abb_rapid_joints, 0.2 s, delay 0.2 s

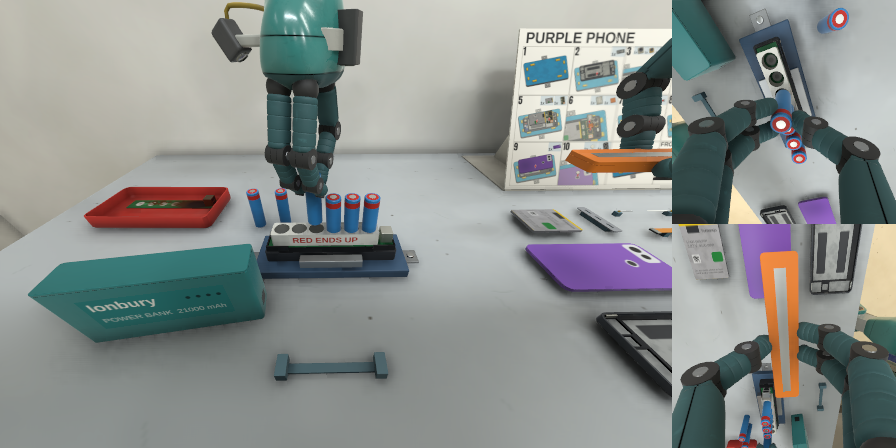R joints 96 89 -77 131 -83 79 63, 367 -263 170, -1 1 -100, -100 -2 1, 18, tips 0 -18 145, 12 18 146, -12 18 146. L joints 109 42 -89 107 -86 76 66, 415 23 124, -1 1 -100, 93 -36 -1, 9, tips 0 14 146, 12 -14 147, -12 -11 146. Torso joints 444. Base. Head 0 38. Camera 191 0 236, 79 0 -62, 0 -100 0
T_ROB_R: MoveAbsJ [96.2,89.2,-77.2,131.4,-82.8,79.2,62.7], vmax, fine, tool0;
T_ROB_R: g_MoveTo 18.4;
T_ROB_R: Set_thumb [0.0,-17.9,145.2];
T_ROB_R: Set_index [11.5,17.6,145.6];
T_ROB_R: Set_middle [-11.5,17.6,145.6];
T_ROB_L: MoveAbsJ [109.5,41.8,-88.7,106.8,-85.5,75.7,65.8], vmax, fine, tool0;
T_ROB_L: g_MoveTo 8.7;
T_ROB_L: Set_thumb [0.0,13.6,145.5];
T_ROB_L: Set_index [11.5,-13.6,146.8];
T_ROB_L: Set_middle [-11.5,-10.8,145.9];
Set_torso [443.6];
Set_base [0.0,0.0,0.0];
Set_head [-0.1,38.1];

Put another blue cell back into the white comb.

T_ROB_R: g_MoveTo 3.8;
T_ROB_R: Set_thumb [0.0,12.7,128.4];
T_ROB_R: Set_index [11.5,-5.5,135.5];
T_ROB_R: Set_middle [-11.5,-5.7,135.4];
T_ROB_L: MoveAbsJ [108.8,41.6,-88.7,106.5,-85.4,75.3,64.9], vmax, fine, tool0;
T_ROB_L: g_MoveTo 0.0;
T_ROB_L: Set_thumb [0.0,8.2,143.0];
T_ROB_L: Set_index [11.5,-7.2,144.7];
T_ROB_L: Set_middle [-11.5,-8.7,144.8];
Set_base [-0.2,0.0,0.0];
